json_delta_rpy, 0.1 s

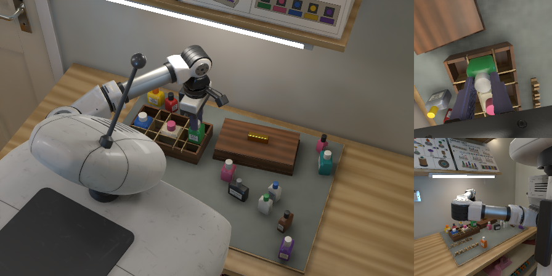R 716 162 122, -1 0 -100, -99 -14 1, 21. Base. Camera -230 -414 1303, 58 33 -75, 51 -86 1

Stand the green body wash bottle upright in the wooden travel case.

{"arm": {"position": {"x": 0.0, "y": 0.0, "z": -8.9}, "grip": 0.00}}
